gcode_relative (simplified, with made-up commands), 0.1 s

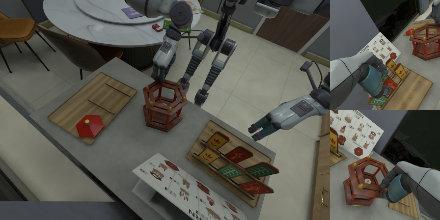R 546 -42 202, 1 -4 -100, 100 -1 1, 4, tips 21 45 153, 33 68 154, 9 71 155. L 567 404 254, 0 -1 -100, -91 41 0, 40, tips 22 -28 153, 34 -88 155, 9 -88 154. Base. Camera 970 216 704, -48 -24 -85, -57 81 9

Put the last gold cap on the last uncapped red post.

T1 G91 G1 X-0.4 Y0.2 Z-3.5 A0.0 B0.0 C0.0 S0.0
T2 G91 G1 X0.0 Y0.0 Z0.0 A0.0 B0.0 C0.0 S40.3
